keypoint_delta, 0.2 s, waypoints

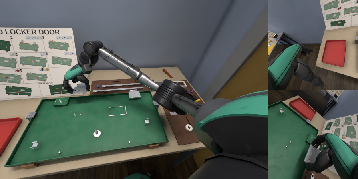R -241 378 368, 0 100 0, -99 0 -16, 56, tips 15 10 125, 24 81 125, 6 81 125, -11 43 56, -22 42 51. L -522 238 27, 0 100 1, 76 1 -65, 96, tips 15 12 123, 21 -106 124, 4 -106 125, -13 -107 122, -28 -104 102. Base. Head -30 40. Camera 498, 4 70 71, 100 -5 0

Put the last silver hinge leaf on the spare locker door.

R450501490483499499512499504t502530494i499485498m500485496r500500500l500500500 L500500500500500500500500500 B500500500 E500500
